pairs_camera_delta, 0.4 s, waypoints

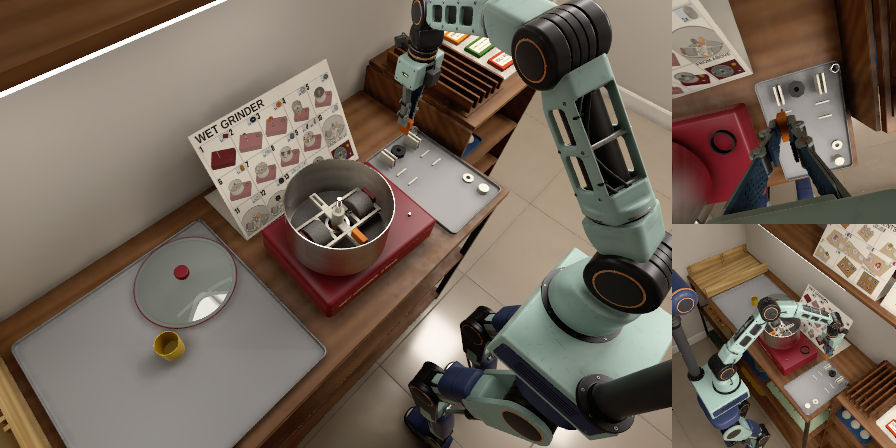R 183 -278 1056, -4 54 84, 72 -56 39, 13. Base. Camera 926, 4 -54 -84

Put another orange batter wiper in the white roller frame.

position x=-90 y=+53 z=-131 rotation rx=-1.1 ry=+0.7 rz=+0.9 grip=-12 | base forward=+0 left=+0 turn_left=+0.0
